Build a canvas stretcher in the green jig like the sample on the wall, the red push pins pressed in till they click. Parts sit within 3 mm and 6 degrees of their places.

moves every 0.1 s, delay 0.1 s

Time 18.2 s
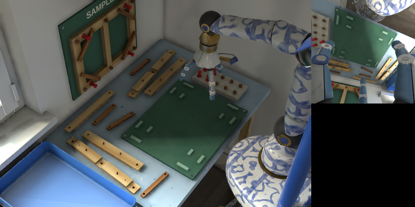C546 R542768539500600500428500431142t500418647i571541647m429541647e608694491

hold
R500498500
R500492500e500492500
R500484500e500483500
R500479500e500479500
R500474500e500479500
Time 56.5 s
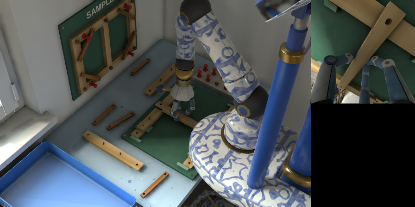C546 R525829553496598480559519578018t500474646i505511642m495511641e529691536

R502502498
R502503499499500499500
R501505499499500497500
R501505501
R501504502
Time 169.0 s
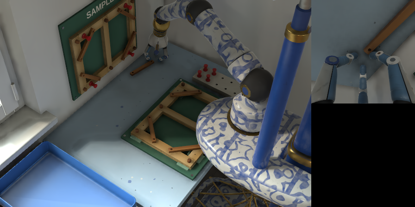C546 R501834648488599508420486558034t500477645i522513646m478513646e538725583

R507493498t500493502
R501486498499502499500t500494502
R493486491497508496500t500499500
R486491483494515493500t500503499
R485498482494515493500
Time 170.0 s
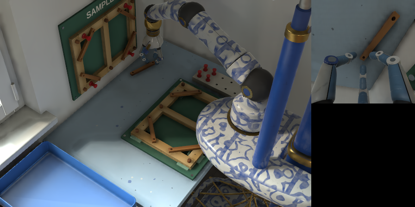C546 R497830639500600500435500576036t500474646i522513646m478513646e531726577

R495499496501503501500
R492498493503505502500
R494498495
hold
hold
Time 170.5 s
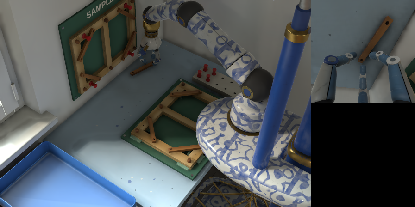C546 R494829637499600503439497579036t500474646i522513646m478513646e529723575

hold
R498505503
R495509506
R496510505
R499509501
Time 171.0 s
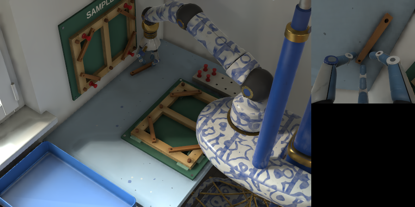C546 R493832639499600502439497579036t500474646i522513646m478513646e529727576

R500507500
R500505500t500502500i498499500m502499500
Rt500505500i496498500m504498500
hold
Rt500505500i496497500m504498500
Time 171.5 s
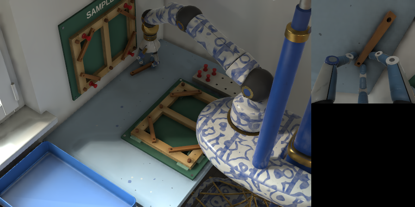C546 R493835639499600502439497579029t500477646i520512646m480511646e529729577

Rt500505500i496497500m504498500
Rt500505500m504498500
Rt500499500i496497500m504498500
Rt500499500i496497500m500499500
Rt500506498i494496497m506496497
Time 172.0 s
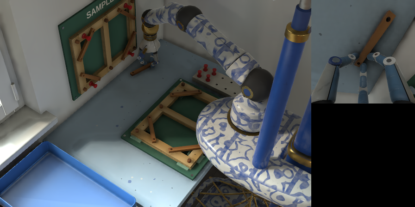C546 R493835639499600502439497579022t500480647i516510647m484510647e529729577

R500501500t500517493i483490490m517489490
Rt500526486i474484480m527483480
Rt500527484i475483480m526482480
Rt500527484i480484482m520484482
Rm520484483
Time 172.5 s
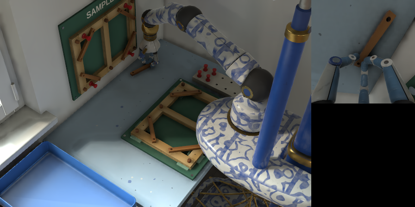C546 R493835639499600502439497579008t500482646i505508642m495508642e529729577

Rt500526485
hold
hold
R500495500
R500489500
R503480497500495500500i480483482m520483482e500485496
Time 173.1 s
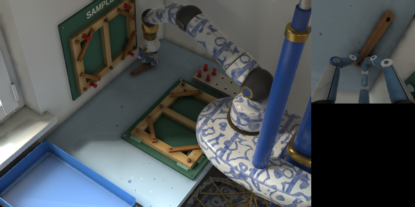C546 R493833639499600503439497579008t500485645i505509643m495509643e529728577

R507471493499488500500e504474492
R516470483499480499500t500520489i482483484m518483484e510462490
R526474473499473499500t500516492i486485488m514485488
R531484468499470498500t500512495i491488492m509488492
R534493466499469498500t500508497i495490495m505490495
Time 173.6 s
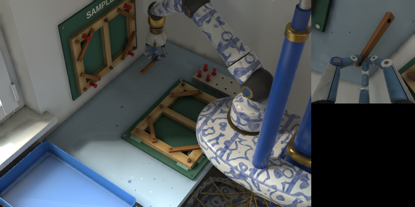C546 R503819628499600501413499548008t500486644i506510643m495510643e535707571

R534498465498468498500t500504499i501493499m499493499
R534499464498468498500t500503499i503495500m497495500
R534501465499472498500
R532502467499475498500
R525505474499482498500
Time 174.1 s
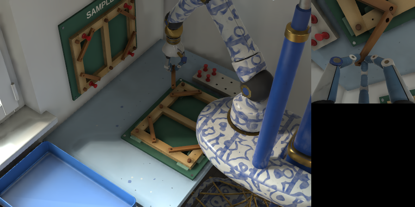C546 R521819609501600500400501495011t500483646i509509645m492509644e547692565

R517507482499489499500
R508504491500495499500
hold
R500500500
R500501500499500500500
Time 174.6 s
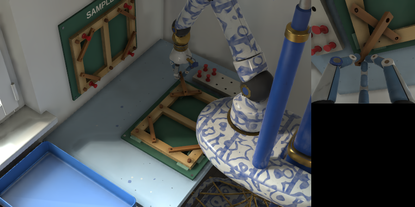C546 R526821604503600500401503485012t500483646i509509645m491509644e548690564

R500500500
hold
B499500500
B492501500
B480503500
B466505501
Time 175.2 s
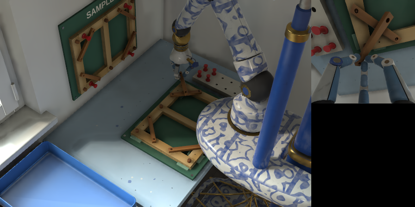C546 R527821602503600499401503484012t500483646i509509645m491509644e552691562

B455506501
B446507501
B443507501
B444507502
B447507502
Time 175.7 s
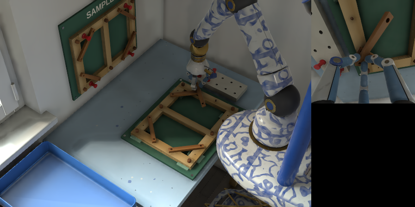C546 R547821583503600499401502484012t500483646i509509645m491509644e572691541

B454506501
B466504500
B478503500
hold
hold
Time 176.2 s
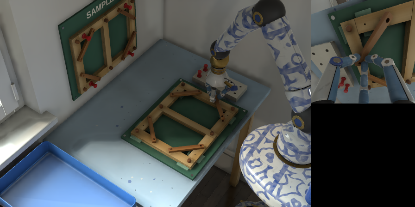C546 R561821569503600499401502484012t500483646i509509645m491509644e584691530

hold
hold
hold
hold
R500500500500500501500
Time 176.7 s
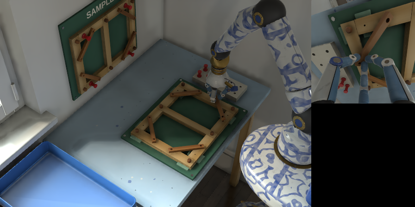C546 R561821569503600499401503484012t500483646i509509645m491509644e584691530

R503500500498500508500
R505500501496501515500
R507499502496501518500
R506499501496501519500
R506500501496500519500
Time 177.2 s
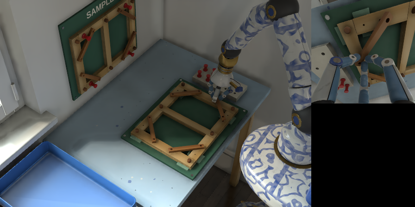C546 R562821569481598494403481485012t500483646i509509645m491509644e604691539

R506501502496500517500
R503503501497500511500
R501506500
R500506500
R500505500500500501500
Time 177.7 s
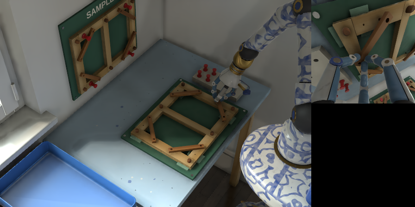C546 R563823569462592490409461487012t500483646i509509645m491509644e619696546

R500505500
R500505500
R500505500
R500504500
R500502500
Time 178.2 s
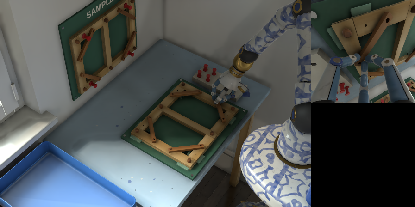C546 R563825569461592490409460487012t500483646i509509645m491509644e619698547

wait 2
R500500500
R500499500m500496499
Rt500500499i503498500m496498500
Rt500493500i510502501m489503501
Rt500488501i515505502m484505502
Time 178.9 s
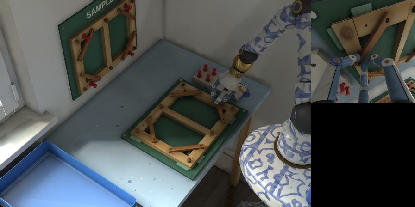C546 R563826569461592490409460487015t500482646i512509645m489509645e619698547

Rt500488501i515506502m485506502
Rt500488501i509505501m491504501
Rt500489502
Rt500489502m499501500
R501500500t500490503
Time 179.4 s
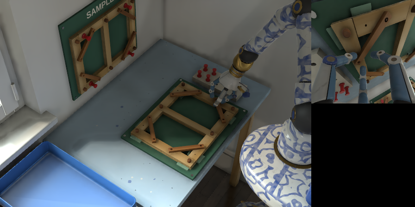C546 R563825569461592490409460487040t500475645i525515647m475514646e619698547

R501495500t500489503
R501489502500501499500t500495502i498499500m502499500
R500484512500506497500t500503500i496498500m504498500
R499483525501512494500t500511499
R500488538501519490500t500506500i496497500m504498500
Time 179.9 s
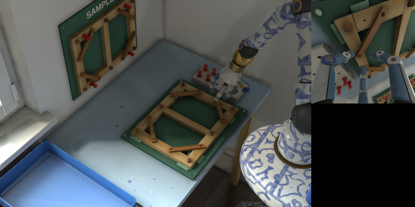C546 R564819575465594494406465496038t500471647i523513647m477513646e615693543

R499494548500525487500t500505500i497498500m503498500
R499497553499529485500t500502499i496498499m503498499
R499499554498530485500t500511496i486492494m513492494
R499500552497528486500t500503499i497498499m503498499
R499502549497524487500t500509497i489493495m511494495
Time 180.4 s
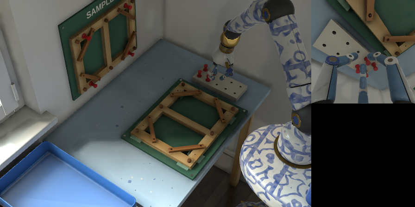C546 R564817601488599502409488540020t500480645i514508644m485509644e595697542

R500505540498518491500t500496502i507504503m494504503
R501508528499511495500
R501506515499506497500
Rm496502502
hold
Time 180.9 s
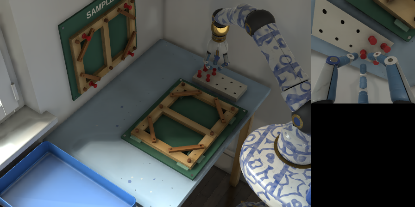C546 R565820616501600499421502561027t500478646i519511646m482511646e584715549

hold
R500510500
R499519499501500500500
R499519500
R500513499t500502500i498499500m503498500
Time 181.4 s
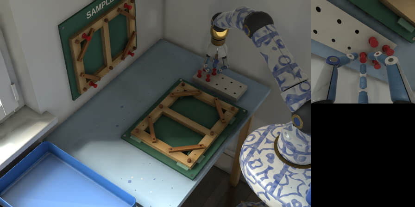C546 R565825616501600500421501561029t500477646i519511646m480511647e584717550

R501507500t500504500i496498500m505497500
hold
Rt500504500i496498500m505497500
Rt500504500i496498500m505497500
Rt500504500i496498500m505497500
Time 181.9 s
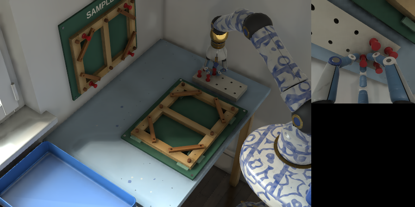C546 R565828616501600500421501561018t500483646i515509646m486508647e583719551

Rt500504500i496498500m505497499
Rt500504500i496497500m505497499
Rt500504500i496497500m501500499
Rt500502501i500499500
Rt500507496i489494493m511494493
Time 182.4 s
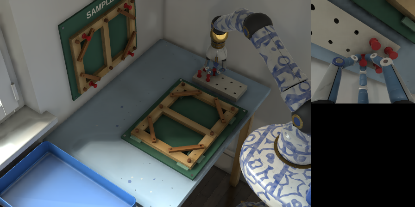C546 R565828616501600500421501561010t500487647i512507647m489506647e583719551

Rt500514492i481489487m521488487
Rt500515491i479488486m522487486
Ri480489487m520488487
hold
hold
R500492500
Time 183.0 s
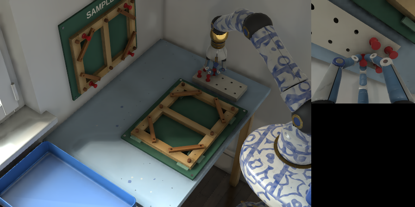C546 R565828616501600500421501561007t500488646i511506646m491505646e583719551

R501485498500499500500
R506483488500496500500
R511485475500491500500
R512489460499485500500
R510493448499480500500t500515491i479489486m520488486
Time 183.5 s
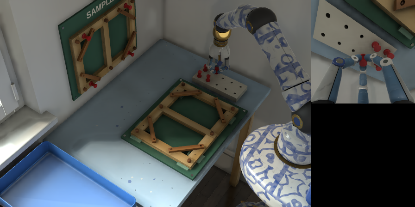C546 R567821611501600500417500556007t500488646i511506646m491505646e585709547

R507497441500476500500t500517489i476488483m523487483
R505499437499474499500t500519487i474486480m525485480
R505500437499473499500t500520487i473485479m526485479
R505500438499473500500
R504500443499477500500t500519488
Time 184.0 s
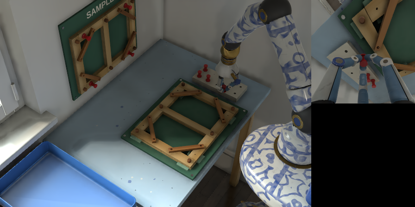C546 R571820578501600501401500513006t500489645i511506646m491505646e590690534

R503502450499482499500
R503505462499488499500t500517490i475487482m524486482
R502507474499493500500t500518489i473486480m525486481
R501504486499496500500t500517490i475487482m524486482
Rt500513493i480490487m519489487
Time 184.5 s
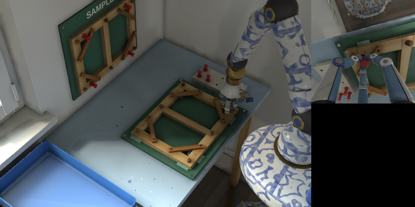C546 R573821554500600500401500483006t500489645i511506646m491505646e591684525

R500500500
hold
hold
R500500501498500503500
R500501503497500506500
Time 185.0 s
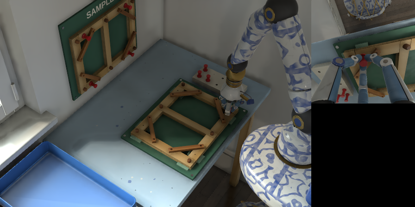C546 R573822553501600500402501481006t500488645i511506646m491505646e590684525

R501504503498500505500
R500506500
R500506499i479490486
R500505500
R500505501
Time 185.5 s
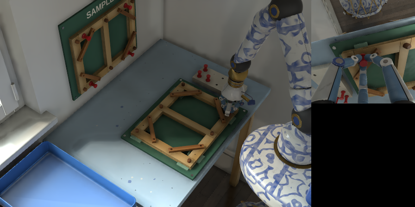C546 R573824553495600497402494482006t500488645i510506646m491505646e595686531

R500505500
R500507500t500516491i477489484m521488485
R500509500t500518489i474487481m524487482
R500510500t500520488i472486479m526485480
R500510500i473485479m527485479
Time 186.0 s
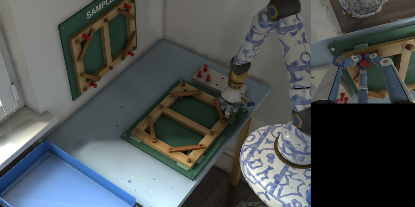C546 R573826553494600497402494481006t500488645i511506646m491505646e594687532

R500512500
R500513500
hold
hold
R501508500
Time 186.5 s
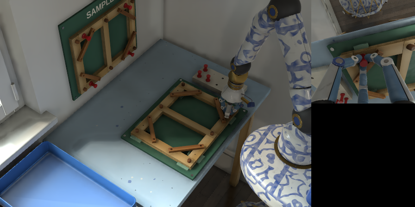C546 R572827553494600497402493482006t500489645i511506645m492505645e595688533

R501503500
R500500499
R500497499
R500497500
Rt500514492i479488486m520488486
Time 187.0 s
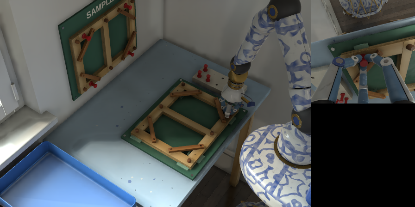C546 R573826553494600497402494482006t500489645i511506646m492505645e595687532

Rt500513493i480489487m519489487
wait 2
R500500500
R500501500t500510495i485491491m514491491
Rt500504498i495497497m505497497
Rt500499500i501500500m499500500
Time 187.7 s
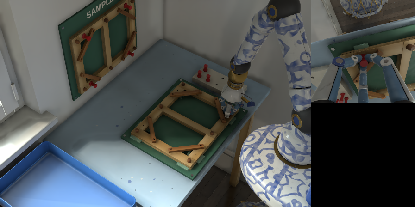C546 R573826553495600497402494482006t500488645i511506646m492505646e594687532

Rt500499500i501501500m499501500
Rt500498500i501501500m499501500
Rt500498499i502501499m499501499
Rt500494500i505503500m494504500
Rt500492500i506504500m491505500
Rt500494501
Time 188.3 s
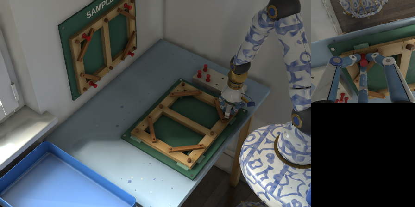C546 R573826553495600497402494482020t500481646i517509646m486509646e594687532

hold
R500498500t500499501
R501489500
R500480501
R497480510501503500500
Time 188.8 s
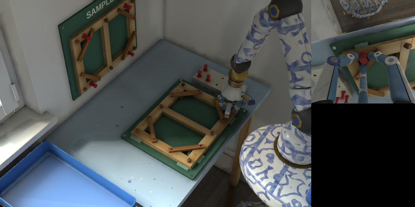C546 R573823554494600497402494482028t500478647i519511646m481511646e595686530

R493487522501506499500
R489493535500508499500e491507505
R486497545500512499500
R485499550500515498500
R484500553501516498500
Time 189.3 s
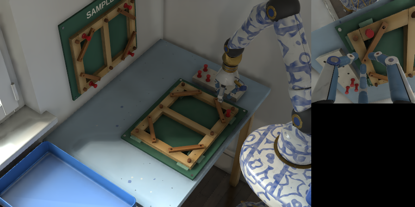C546 R568817571496600498400496498028t500478647i519511646m481511646e593686530

R484500553501516498500
R484500552501516498500
R486501546501513498500
R488502540501511499500
R491504531501508500500
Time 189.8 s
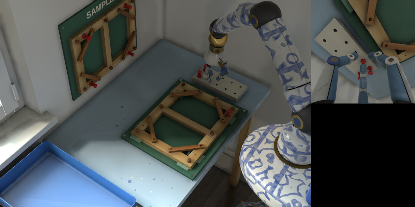C546 R560818599500600499403501525028t500478647i519511646m481511646e585701541

R494506521501505500500
R497505510
R499502503
hold
hold
R499510499
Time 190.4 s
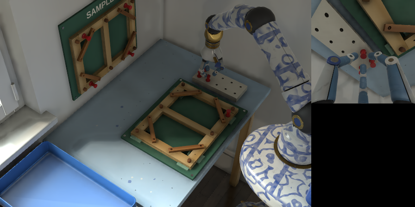C546 R558820607501600500405501532028t500478647i519511646m481511646e583709545

R499519499
R500519500
R500513500t500503500i498499500m501499500
Rt500505500i496498500m503498500
R500501500t500505500
